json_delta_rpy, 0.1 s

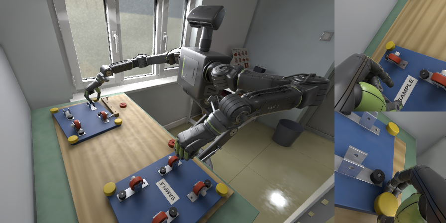R 648 -306 39, 3 1 -100, 99 11 3, 33, tips 15 22 124, 25 70 125, 7 70 124, -10 43 56, -22 42 51. L 352 472 177, 0 0 -100, -97 26 0, 14, tips 15 -26 124, 15 -67 125, 6 -44 74, -9 -40 66, -21 -39 59. Base. Camera 577 765 565, -37 -77 -52, -92 39 8

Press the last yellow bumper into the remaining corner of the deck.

{"right": {"position": {"x": 0.3, "y": -0.2, "z": 5.9}, "grip": 0.19}, "left": {"position": {"x": 0.2, "y": -0.5, "z": 0.0}}}
